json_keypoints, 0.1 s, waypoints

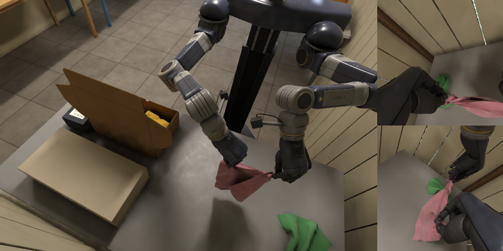R 576 47 1041, 0 -1 -100, 8 100 -1, 0, tips 10 44 122, 17 53 124, 6 45 62, -10 43 56, -22 42 51. L 577 194 1061, 0 0 -100, -82 -58 0, 0, tips 12 -45 123, 21 -49 125, 1 -50 127, -13 -47 122, -28 -49 109. Base. Camera 918 31 1642, -55 -21 -81, -40 91 4
{"right": {"points": [576.1, 47.4, 1161.4, 575.2, 36.8, 1041.5, 576.8, 56.7, 1041.4], "thumb": [10.1, 43.8, 121.5], "index": [17.2, 52.7, 124.2], "middle": [6.4, 45.0, 62.3], "ring": [-10.0, 43.3, 55.8], "little": [-21.9, 41.9, 50.9]}, "left": {"points": [576.6, 193.7, 1180.7, 568.4, 188.0, 1060.7, 584.7, 199.6, 1060.7], "thumb": [11.7, -45.2, 123.5], "index": [21.2, -49.5, 125.4], "middle": [1.4, -49.6, 126.8], "ring": [-12.6, -47.1, 121.8], "little": [-27.9, -49.1, 109.3]}, "base": [0.0, 0.0, 0.000]}

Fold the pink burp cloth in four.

{"right": {"points": [574.5, 47.0, 1161.4, 574.1, 37.2, 1041.3, 575.8, 57.1, 1041.4], "thumb": [19.4, 71.9, 106.5], "index": [23.5, 22.8, 106.2], "middle": [6.4, 45.0, 62.8], "ring": [-10.2, 43.6, 55.6], "little": [-21.5, 41.8, 51.1]}, "left": {"points": [576.0, 194.4, 1180.0, 567.6, 189.1, 1060.0, 584.0, 200.5, 1060.0], "thumb": [19.5, -79.0, 103.9], "index": [18.8, -28.6, 115.8], "middle": [5.6, -36.6, 118.8], "ring": [-12.6, -47.3, 121.7], "little": [-27.9, -49.9, 109.3]}}
